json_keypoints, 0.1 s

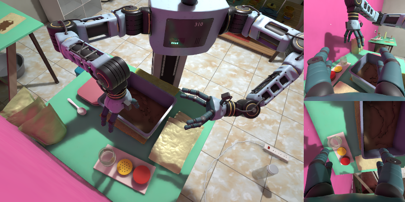R 446 -294 256, 0 0 -100, -69 72 0, 112, tips 19 -66 131, 19 66 131, -19 66 131, -19 -66 131. L 456 -59 288, -7 -100 0, -100 7 0, 112, tips 19 66 131, 19 -66 131, -19 -66 131, -19 66 131. Base. Camera 767 -242 828, -54 10 -84, 10 99 5
{"right": {"points": [446.5, -293.9, 375.8, 492.0, -341.7, 255.8, 400.6, -246.8, 255.7], "thumb": [18.6, -65.8, 131.2], "index": [18.6, 65.7, 131.2], "middle": [-18.6, 65.7, 131.2], "ring": [-18.6, -65.7, 131.2]}, "left": {"points": [465.0, 60.8, 288.5, 390.4, -54.0, 288.4, 521.8, -63.8, 288.0], "thumb": [18.6, 66.1, 131.1], "index": [18.6, -66.1, 131.1], "middle": [-18.6, -66.1, 131.0], "ring": [-18.6, 66.1, 131.0]}, "base": [0.0, 0.0, 0.000]}

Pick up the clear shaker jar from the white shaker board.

{"right": {"points": [451.3, -298.2, 373.1, 495.3, -344.2, 253.2, 407.1, -252.6, 253.1], "thumb": [18.6, -59.8, 131.2], "index": [18.6, 59.7, 131.2], "middle": [-18.6, 59.7, 131.2], "ring": [-18.6, -59.7, 131.2]}, "left": {"points": [464.8, 62.8, 289.0, 392.3, -52.2, 288.9, 519.5, -61.6, 288.5], "thumb": [18.6, 60.1, 131.1], "index": [18.6, -60.0, 131.1], "middle": [-18.6, -60.1, 131.0], "ring": [-18.6, 60.1, 131.0]}}
